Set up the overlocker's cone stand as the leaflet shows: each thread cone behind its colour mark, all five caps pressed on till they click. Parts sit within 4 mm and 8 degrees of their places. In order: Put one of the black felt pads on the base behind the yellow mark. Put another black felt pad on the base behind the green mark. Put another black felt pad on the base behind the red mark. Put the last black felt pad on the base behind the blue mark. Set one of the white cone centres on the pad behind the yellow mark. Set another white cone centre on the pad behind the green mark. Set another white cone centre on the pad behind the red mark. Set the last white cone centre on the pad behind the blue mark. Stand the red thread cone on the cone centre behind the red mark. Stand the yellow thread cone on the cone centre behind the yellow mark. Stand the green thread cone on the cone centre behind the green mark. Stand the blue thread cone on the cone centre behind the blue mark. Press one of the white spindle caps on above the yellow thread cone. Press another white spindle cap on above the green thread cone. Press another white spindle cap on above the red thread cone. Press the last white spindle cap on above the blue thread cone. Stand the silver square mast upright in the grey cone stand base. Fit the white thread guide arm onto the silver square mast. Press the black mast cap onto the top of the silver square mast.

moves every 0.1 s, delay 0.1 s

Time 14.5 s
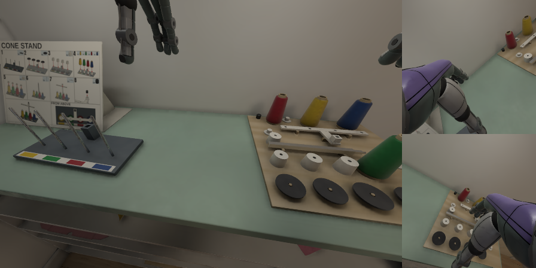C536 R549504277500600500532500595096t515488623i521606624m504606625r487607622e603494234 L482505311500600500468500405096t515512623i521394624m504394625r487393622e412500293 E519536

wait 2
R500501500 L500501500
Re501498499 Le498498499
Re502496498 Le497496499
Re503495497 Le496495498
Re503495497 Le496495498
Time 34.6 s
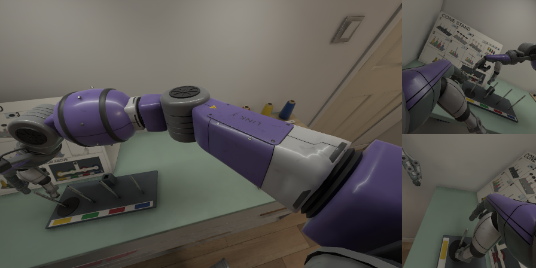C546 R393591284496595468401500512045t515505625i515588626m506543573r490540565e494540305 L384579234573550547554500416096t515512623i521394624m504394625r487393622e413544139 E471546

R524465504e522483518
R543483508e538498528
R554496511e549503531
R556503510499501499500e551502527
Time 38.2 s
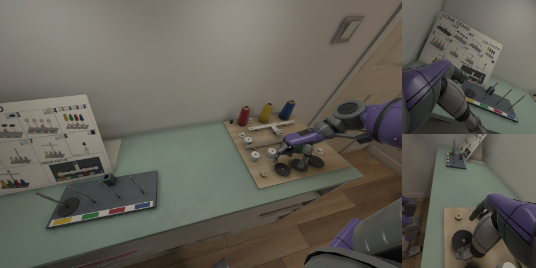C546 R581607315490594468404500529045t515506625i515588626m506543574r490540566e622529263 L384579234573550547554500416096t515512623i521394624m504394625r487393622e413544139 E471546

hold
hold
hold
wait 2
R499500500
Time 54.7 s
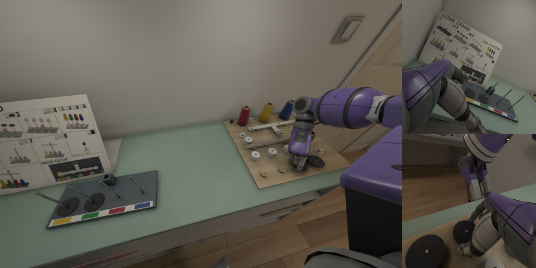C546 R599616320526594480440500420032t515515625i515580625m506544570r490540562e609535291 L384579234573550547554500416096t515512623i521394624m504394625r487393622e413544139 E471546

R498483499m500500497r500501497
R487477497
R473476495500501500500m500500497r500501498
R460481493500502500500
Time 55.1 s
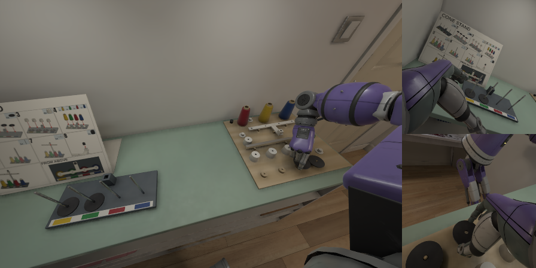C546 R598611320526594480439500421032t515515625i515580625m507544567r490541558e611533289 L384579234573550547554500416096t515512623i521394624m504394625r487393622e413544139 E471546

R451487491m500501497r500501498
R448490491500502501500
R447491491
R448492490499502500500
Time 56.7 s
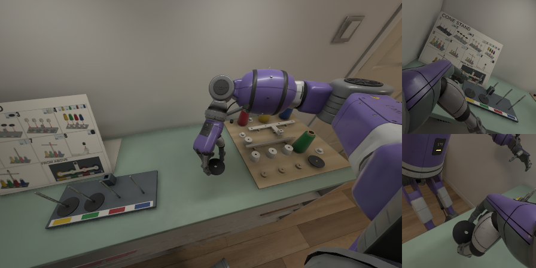C546 R509591304524594478431500428033t515515625i515580625m507545563r490543556e582542315 L384579234573550547554500416096t515512623i521394624m504394625r487393622e413544139 E471546

R447491491500503501500
R449491491e455499513
R448491490500502500500
R447490490500502500500
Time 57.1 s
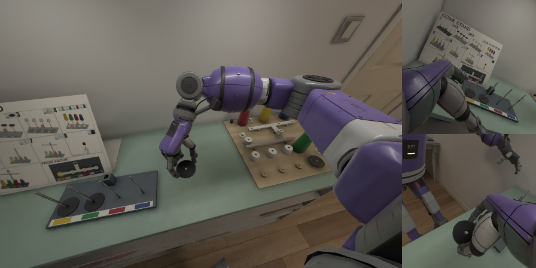C546 R486587300523594477429500430033t515515625i515580625m507545563r490543556e563543322 L384579234573550547554500416096t515512623i521394624m504394625r487393622e413544139 E471546

R448491491500503501500
R449491491e453495501
R449491490501502501500
R448491490501502501500 L500500500
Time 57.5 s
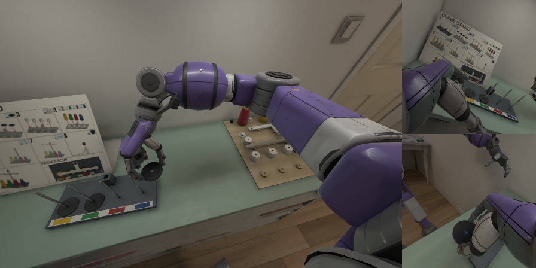C546 R463583296522594476427500432033t515515625i515580625m507545563r490543556e541542324 L384579234573550547554500416096t515512623i521394624m504394625r487393622e413544139 E471546

R447491490500502501500
R449494491500502500500e452492487
R452498492501502500500
R467507495501502501500
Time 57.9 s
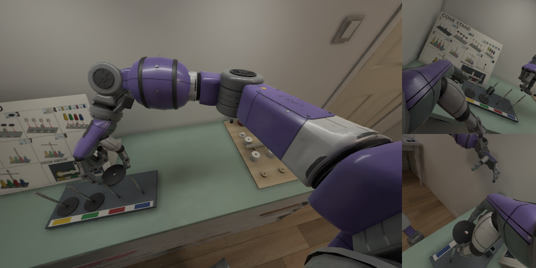C546 R441579291522594475425500434033t515515625i515580625m507545563r490543556e519539320 L384579234573550547554500416096t515512623i521394624m504394625r487393622e413544139 E471546

R485515498
R495513500
hold
hold
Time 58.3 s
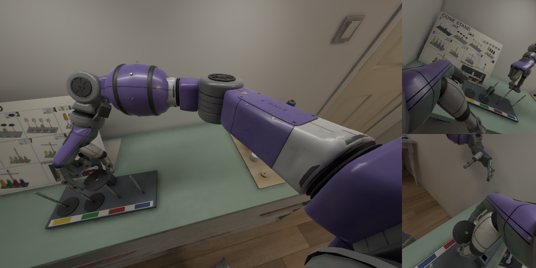C546 R431584290521595475424500435033t515515625i515580625m507545563r490543556e510541316 L384579234573550547554500416096t515512623i521394624m504394625r487393622e413544139 E471546

hold
R501503501
R500508502
R500517502
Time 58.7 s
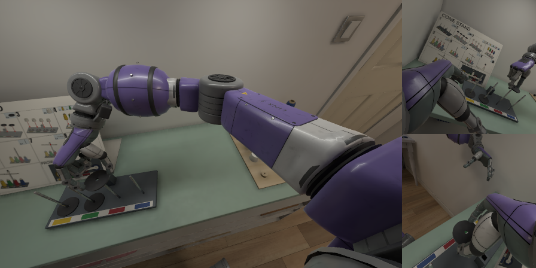C546 R431584290521595476424500435033t515515625i515580625m507545563r490543556e511541316 L384579234573550547554500416096t515512623i521394624m504394625r487393622e413544139 E471546

R500526500
R500540500
R500549500e498522493
R500548500
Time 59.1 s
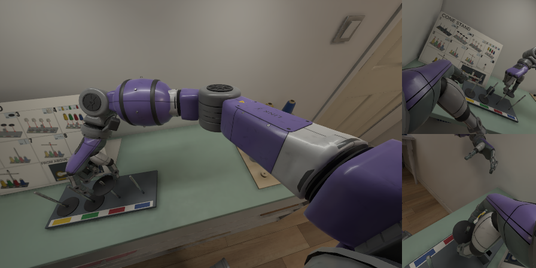C546 R431595290521595476424500435033t515515625i515580625m507545563r490543556e510548314 L384579234573550547554500416096t515512623i521394624m504394625r487393622e413544139 E471546

R500538500
R500530500
R500520500
R500511500
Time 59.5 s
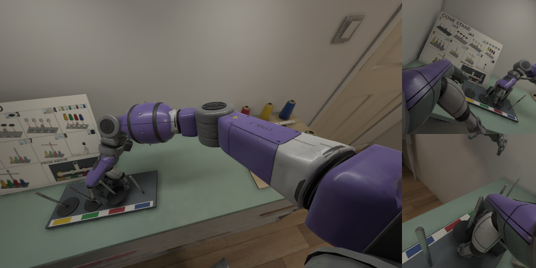C546 R431613290521595475424500435033t515515625i515580625m507545563r490543556e509556311 L384579234573550547554500416096t515512623i521394624m504394625r487393622e413544139 E471546

hold
hold
hold
R500500500500501500500t501506499i500494499
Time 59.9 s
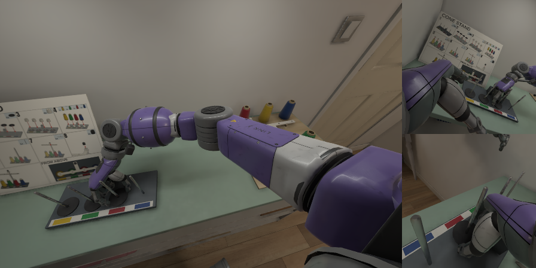C546 R431616290521595476424500435033t515515625i515580625m507545563r490543556e509558310 L384579234573550547554500416096t515512623i521394624m504394625r487393622e413544139 E471546

R500500500500502500500t500499500i500499500
R500500500500502500500i500501500
R500500500500502500500t500499500i500502500
R500500500500502500500t500499500i500502500
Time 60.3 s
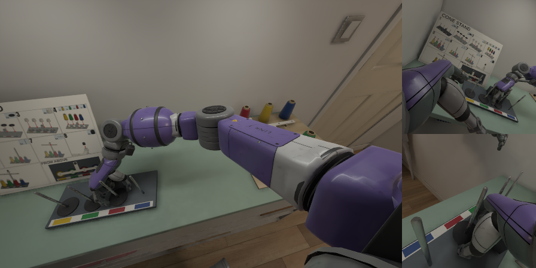C546 R431616290520595475422500437035t515512625i515581625m507545563r490543556e509558311 L384579234573550547554500416096t515512623i521394624m504394625r487393622e413544139 E471546

R500498500500502500500t500498500i500503500
R500488500t500493500i500506500m500499504r500499504
R500474501t500494500i500505500m500499506r500499505e504485507
R500460501m500500506r500499505e504477510
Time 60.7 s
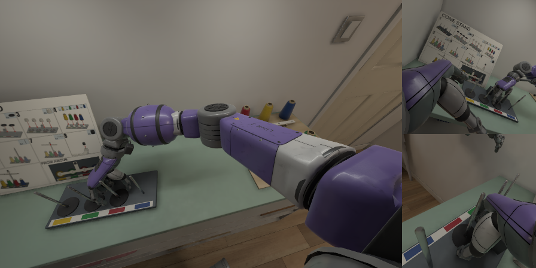C546 R431612290520595475421500439042t515508625i515586625m507544565r490542558e511557312 L384579234573550547554500416096t515512623i521394624m504394625r487393622e413544139 E471546

R500449500m500500506r500499505e504473510
R500445499m500500505r500499505e503473508
R502445500m500500504e503471508
R511453502500499500500
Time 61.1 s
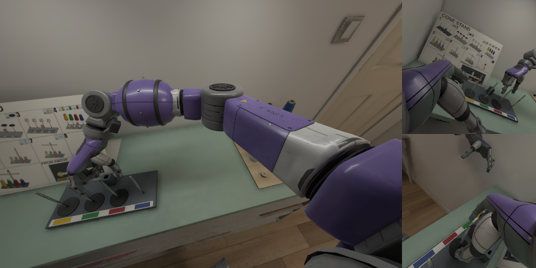C546 R431590290519595475421500439045t515506625i515588625m507544573r490540565e512546316 L384579234573550547554500416096t515512623i521394624m504394625r487393622e413544140 E471546

R522463504500498500500
R537481507501499501500
R549496509502502501500
R556504511502503501500e561502513
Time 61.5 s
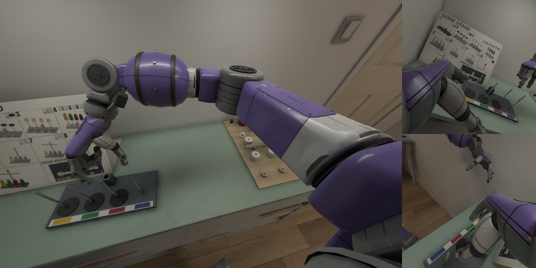C546 R443577293518596477421500438045t515506625i515588625m507544574r490540566e522538321 L384579234573550547554500416096t515512623i521394624m504394625r487393622e413544139 E471546

R557507511501503502500e563501508
R556508510501504501500
R555509510502504501500
R555509510502504501500
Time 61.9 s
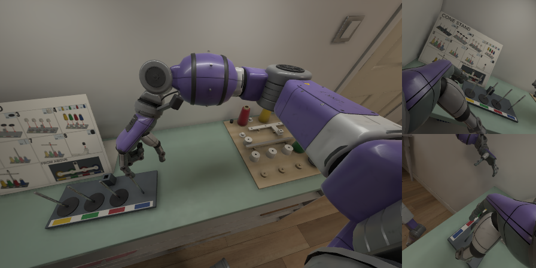C546 R467580297514597479418500443045t515506625i515588625m507544574r490540566e548539324 L384579234573550547554500416096t515512623i521394624m504394625r487393622e413544139 E471546

R556508510502504501500e561499486
R555508510502503501500e558496482
R555509510502503501500e556496477
R554509510501504500500e553496473
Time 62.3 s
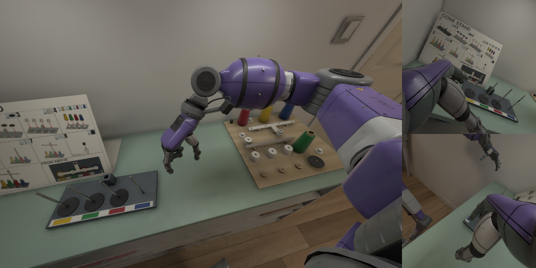C546 R491584301511598482415500448045t515506625i515588625m507544574r490540566e575539318 L384579234573550547554500416096t515512623i521394624m504394625r487393622e413544139 E471546

R555508510502504500500e552494468
R555508510502504501500e547491465
R555508510502504501500e543489462
R555507510502504501500
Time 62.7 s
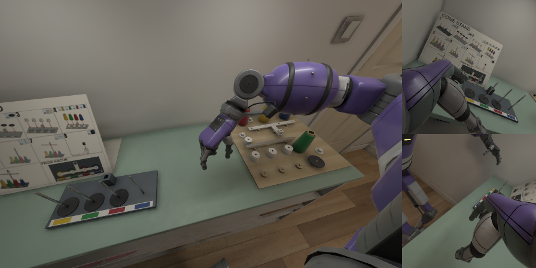C546 R515587306507598484411499454045t515506625i515588625m507544574r490540566e597536304 L384579234573550547554500416096t515512623i521394624m504394625r487393622e413544139 E471546

R554508510502503500500
R555508510502504500500
R555508510502504500500
R555508510503504501500e519488464
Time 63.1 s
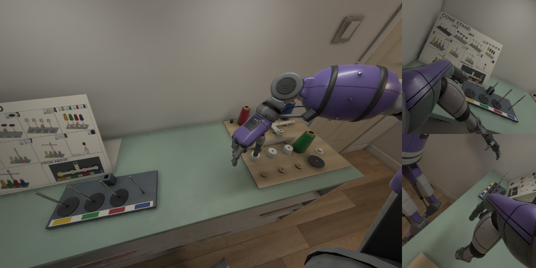C546 R539591310505599487409500459045t515506625i515588625m507544574r490540566e612530287 L384579234573550547554500416096t515512623i521394624m504394625r487393622e413544139 E471546

R554508510503504501500
R555508510502504500500
R555508510502504500500
R554508510503504501500
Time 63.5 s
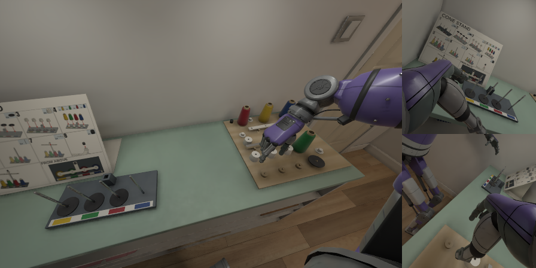C546 R562594314503600491406499465045t515506625i515588625m507544574r490540566e619525273 L384579234573550547554500416096t515512623i521394624m504394625r487393622e413544139 E471546

R555508510503504500500
R554508510502503500500e503501490
R554508510502503500500
R555509511503504500500
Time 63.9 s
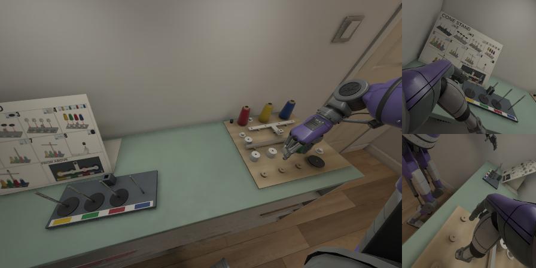C546 R586597319501600494405499470045t515506625i515588625m507544574r490540566e621523266 L384579234573550547554500416096t515512623i521394624m504394625r487393622e413544140 E471546

R554511510503504500500
R553514510503504500500
R549516510502504500500
R537518508502503499500
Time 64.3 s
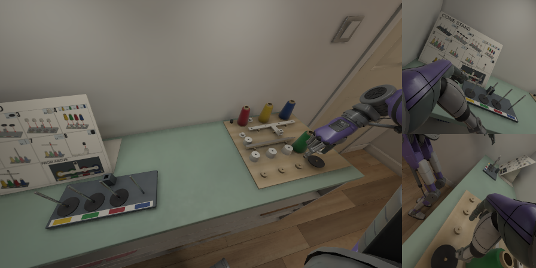C546 R610603323499600499403499476045t515506625i515588625m507544574r490540566e620525268 L384579234573550547554500416096t515512623i521394624m504394625r487393622e413544140 E471546

R522517505
R510511502
hold
hold
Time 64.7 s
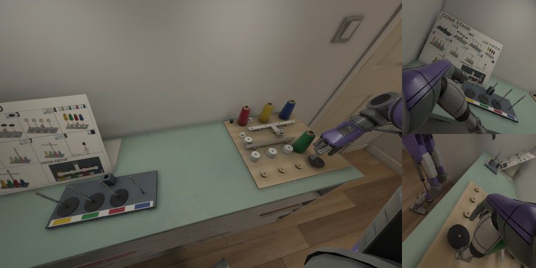C546 R619608324500600500403500478045t515506625i515588625m507544574r490540566e619528273 L384579234573550547554500416096t515512623i521394624m504394625r487393622e413544139 E471546

hold
R500510500
R500518499
R500519499
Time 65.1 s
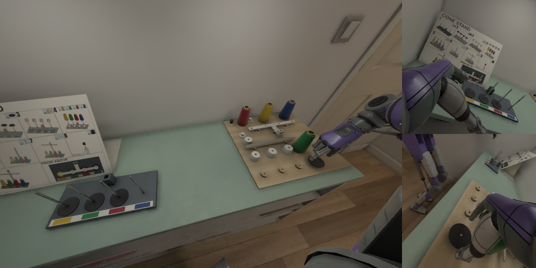C546 R619611324500600500403500478045t515506625i515588625m507544574r490540566e618528274 L384579234573550547554500416096t515512623i521394624m504394625r487393622e413544140 E471546

R500515500
R500509500
hold
hold
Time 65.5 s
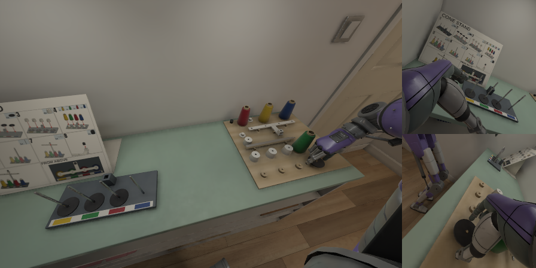C546 R619616324500600500403500478045t515506625i515588625m507544574r490540566e617530277 L384579234573550547554500416096t515512623i521394624m504394625r487393622e413544139 E471546

hold
Rt500504500i500495500
hold
Ri500495500
Rt500503500i500495500
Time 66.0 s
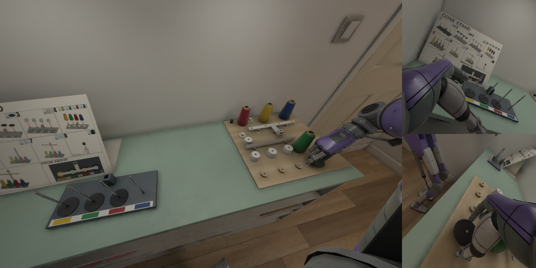C546 R619616324500600500403500478040t515509625i515583625m507544574r490540566e617530277 L384579234573550547554500416096t515512623i521394624m504394625r487393622e413544139 E471546

Rt500503500i500495500
Rt500503500i499500500
R500500500t500503500i500501500
Ri500496500
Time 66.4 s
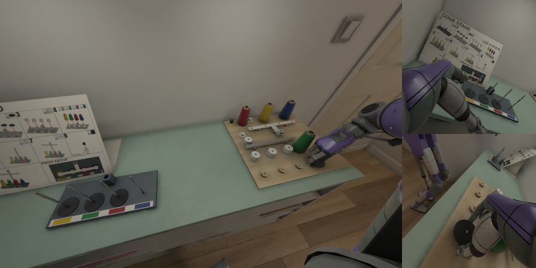C546 R619616324500600500403500478037t515511625i515582625m507544574r490540566e617530277 L384579234573550547554500416096t515512623i521394624m504394625r487393622e413544140 E471546

Rt500506499i501490499m500500498r500500498
Rt501510499i502486499m500500497r500500497
Rm500500497r500500497
Rt501512499i501487499m500500497r500500497
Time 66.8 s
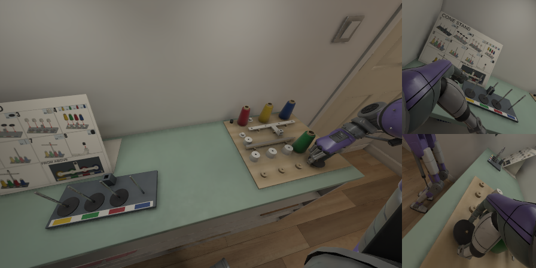C546 R618616324500600500403500478034t515512624i515580625m507544572r490540563e617530277 L384579234573550547554500416096t515512623i521394624m504394625r487393622e413544139 E471546

R500495500m500500497r500500497
R500487500m500500497r500500497
R493480498m500500497r500501497
R479475495500501501500
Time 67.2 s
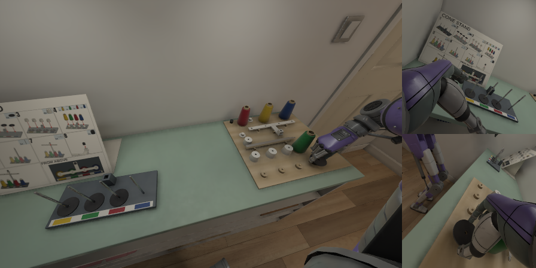C546 R618613324500600500402500478034t515512624i515579626m507544568r490541559e618529276 L384579234573550547554500416096t515512623i521394624m504394625r487393622e413544139 E471546

R465478493m500500497r500501498
R455484492500501500500
R450489491500501500500m500500497r500501498e504493483
R447490490500501501500e503495486
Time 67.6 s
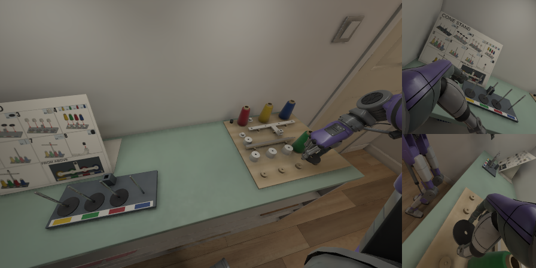C546 R602604321501600500402501479034t515512624i515579626m507544564r490542557e621524266 L384579234573550547554500416096t515512623i521394624m504394625r487393622e413544140 E471546

R448490490500502501500e502497490
R449491490
R448491490500501501500
R449491491
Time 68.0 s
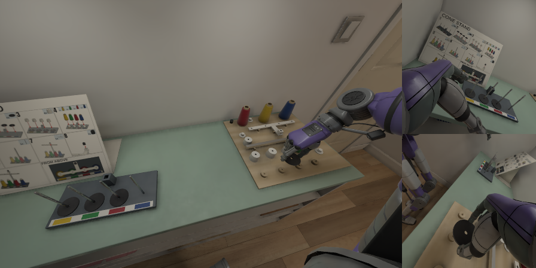C546 R582601317501600500402501481034t515512624i515579626m507544563r490542556e622522262 L384579234573550547554500416096t515512623i521394624m504394625r487393622e413544140 E471546

R449491491500501501500
R449491490
R449491490500501501500
R448491491500502501500
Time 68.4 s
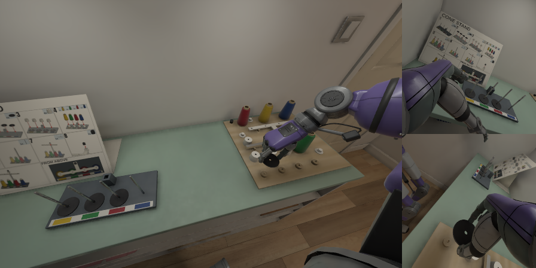C546 R560597313501600500402501482034t515512624i515579626m507544563r490542556e621521265 L384579234573550547554500416096t515512623i521394624m504394625r487393622e413544140 E471546

R449492491
R448491490500501501500
R448491490
R447490490500502501500
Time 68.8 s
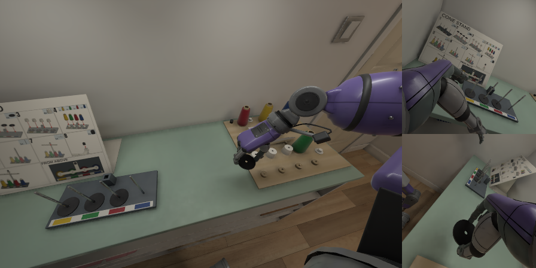C546 R534592309500600500401500484034t515512624i515579626m507544563r490542556e618524275 L384579234573550547554500416096t515512623i521394624m504394625r487393622e413544140 E471546

R449491491
R448491490
R448491490500501500500
R449491490500502500500e460517543
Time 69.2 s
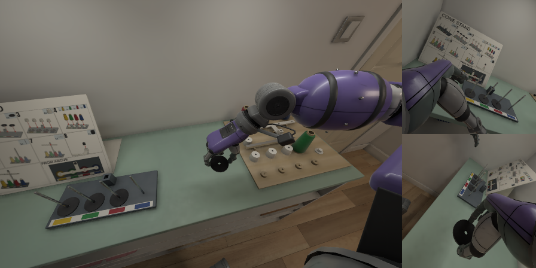C546 R512589305500600500401500485034t515512624i515579626m507544563r490542556e609533292 L384579234573550547554500416096t515512623i521394624m504394625r487393622e413544139 E471546

R448490490e456516541
R450491491500502501500e452515536
R449492491e448512533
R448491491500501500500e443509530
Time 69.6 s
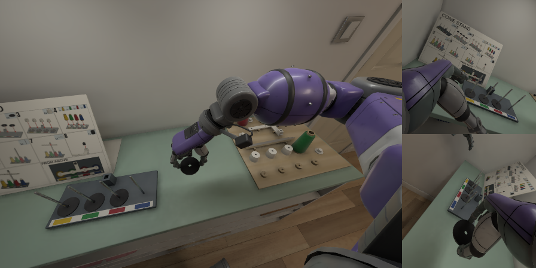C546 R489585301500600500401500488034t515512624i515579626m507544563r490542556e590540310 L384579234573550547554500416096t515512623i521394624m504394625r487393622e413544140 E471546

R449490490500501500500e441506524
R449491490e442503519
R448493490500501501500e442502514
R449496490500502501500e444502508
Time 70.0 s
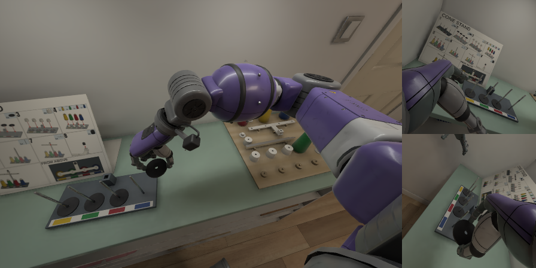C546 R466581297500600500401500489034t515512624i515579626m507544563r490542556e564543321 L384579234573550547554500416096t515512623i521394624m504394625r487393622e413544139 E471546

R459503492
R473511495
R487513498
hold
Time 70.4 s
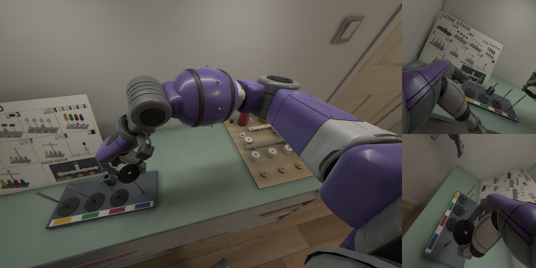C546 R451583294500600500400500491034t515512624i515579626m507544563r490542556e545545323 L384579234573550547554500416096t515512623i521394624m504394625r487393622e413544140 E471546

R500502500
hold
R500500500
R500501500
R500504500
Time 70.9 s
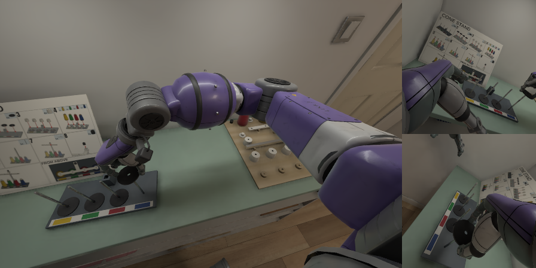C546 R450584294500600500400500491034t515512624i515579626m507544563r490542556e544546323 L384579234573550547554500416096t515512623i521394624m504394625r487393622e413544140 E471546

R500510500
R500516500498500500500
R499519501494500499500
R499517503488500499500
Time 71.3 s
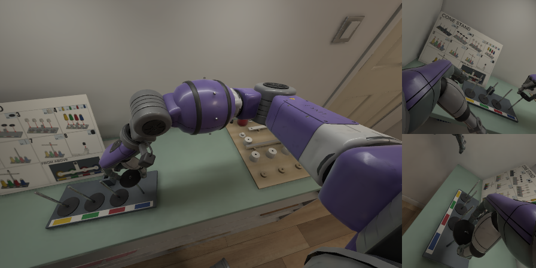C546 R450588294500600499400500491034t515512624i515579626m507544563r490542556e545549323 L384579234573550547554500416096t515512623i521394624m504394625r487393622e413544140 E471546

R500515503484500499500
R500513504483501498500
R500520504485501498500
R499533502489500499500e502517494
